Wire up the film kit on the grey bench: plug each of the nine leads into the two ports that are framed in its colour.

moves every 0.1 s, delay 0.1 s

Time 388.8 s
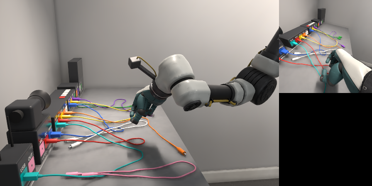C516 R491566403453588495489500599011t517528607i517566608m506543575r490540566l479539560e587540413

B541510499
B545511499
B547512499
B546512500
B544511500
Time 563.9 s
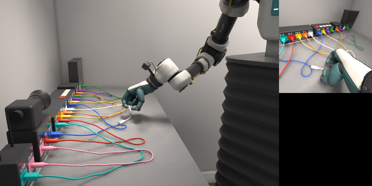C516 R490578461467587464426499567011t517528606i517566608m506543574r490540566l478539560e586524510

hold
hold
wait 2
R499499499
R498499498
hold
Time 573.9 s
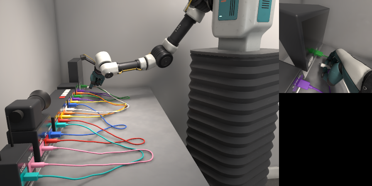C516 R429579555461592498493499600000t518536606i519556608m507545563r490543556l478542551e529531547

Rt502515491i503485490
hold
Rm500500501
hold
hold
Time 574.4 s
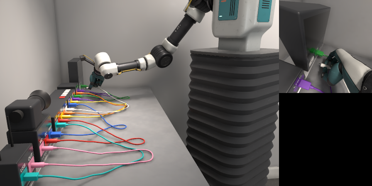C516 R429579555461592498493499600000t518535606i519556608m507545562r490543556l478542551e529531547

R501498501
hold
hold
hold
R499497499500501500500
R497497499500502500500
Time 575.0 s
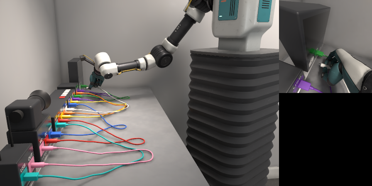C516 R428579555461592498493499600000t518535606i519556608m507545563r490543556l478542551e529531547

R493498498500503500500
R491499498500503499500
R492498498500503499500
R495498498500502500500
hold
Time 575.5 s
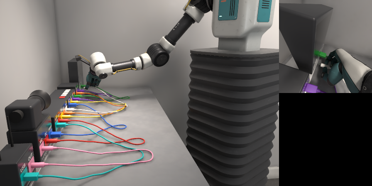C516 R424579555462592500498500600000t518535606i519556608m507545563r490543556l478542551e523529541

hold
hold
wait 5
R499498499
R497499498
R496499498
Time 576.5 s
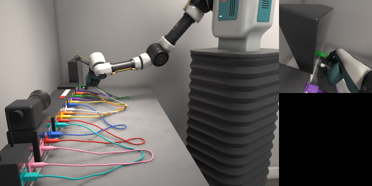C516 R423579554461592500498500600000t518535606i519556608m507545563r490543556l478542551e522528540

R497498499
R497497499
R498498500
R498498500
R497498500
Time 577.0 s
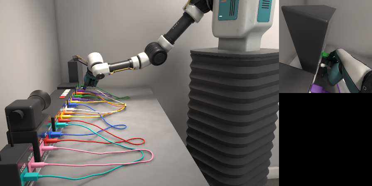C516 R421579554462592500498500600000t518535606i519556608m507545563r490543556l478542551e521527538

Rt503519489i503482487
Rt504522486i504479484
Rt505524483i505477481
Rt505527480i506475478
Rt506531475i507472474
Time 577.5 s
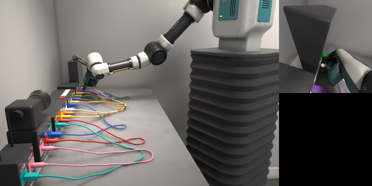C516 R421579554462592500498500600000t517536606i519556608m507545563r490543556l478542551e520527538

R499497500
Rt506530476
R497497500500501500500
R495496500
R494496500
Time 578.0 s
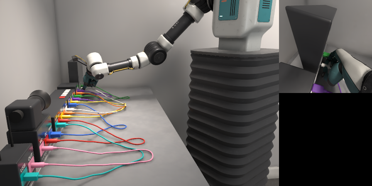C516 R421579553462592500499500600000t517537606i519557608m507545563r490543556l478542551e519526537

R492496499
R491495499500501501500
R491495498
R492495498
hold
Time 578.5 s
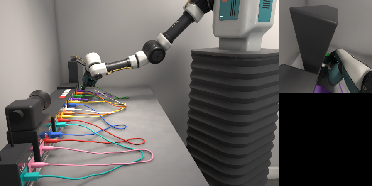C516 R419579554462592500500500600000t515537605i519557608m507545563r490543556l478542551e517524534

hold
hold
R499496499500500500500t504516489i504483489
R501497499t500500499i500499500
R501498499t500498500i500502500
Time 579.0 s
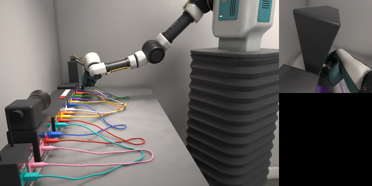C516 R419579554462592501500499600000t515536605i518557608m507545563r490543556l478542551e517525535

R501498499t500496500i500504500
R501496499t501495501i500505499m500499503r500499502l500499501
R503493500t501497501i499502500m500499505
R507488501t501488501i498513500m500499507r500498506l501498505
R512482501500500499500t500487501i498513500m500499507r500499504l501499503
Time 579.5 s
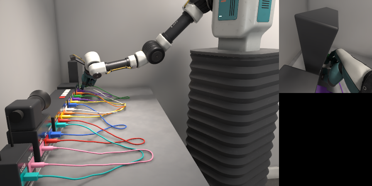C516 R419577553462592500500500600009t516530606i518564608m507544568r490541558l478540552e519526537

R522476502500500498500m500500505l500500504
R532472503500500497500t501496500i500504500m500500504r500500502l500499504
R542470504499500495500r500500502
R548468505499500494500r500500502l501499503
R551468505500500493500r500500502
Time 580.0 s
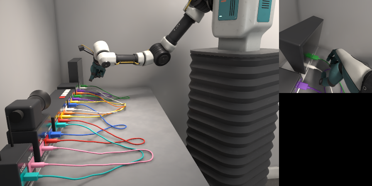C516 R437563555468595500500500600025t517520607i517575608m507544574r490541563l478539558e529529555

R550470505500500493500r500500502
R540476504500500494500r500500502
R527483503500500496500l500500501
R513491501
R505496499r500499501
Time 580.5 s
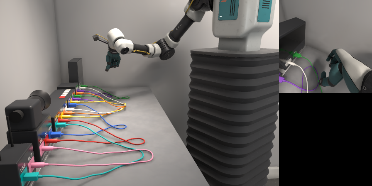C516 R455553557475597500500500600025t517520607i517575608m507544574r490541565l478539560e535523572

hold
R500499499
hold
hold
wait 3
R500499498
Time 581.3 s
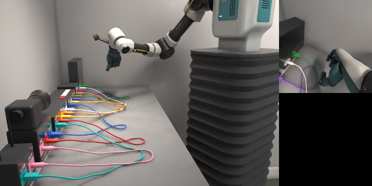C516 R455553557475597500500500600025t517520607i517575608m507544574r490540566l478539560e535523572

hold
hold
hold
R501498500
hold
hold
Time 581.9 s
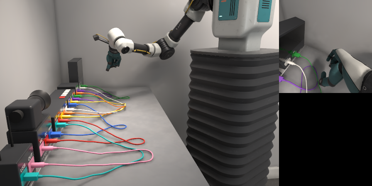C516 R455553557475597500500500600025t517520607i517575608m507544574r490540566l478539560e535523572

hold
hold
hold
hold
hold
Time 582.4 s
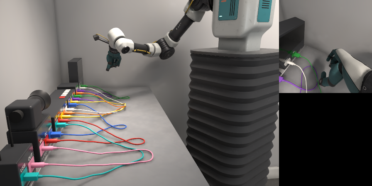C516 R455553557475597500500500600025t517520607i517575608m507544574r490540566l478539560e535523572

hold
hold
hold
hold
hold
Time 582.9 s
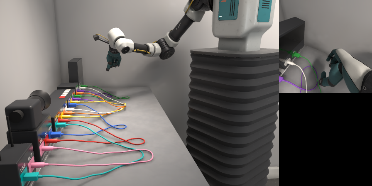C516 R455553557475597500500500600025t517520607i517575608m507544574r490540566l478539560e535523572

done
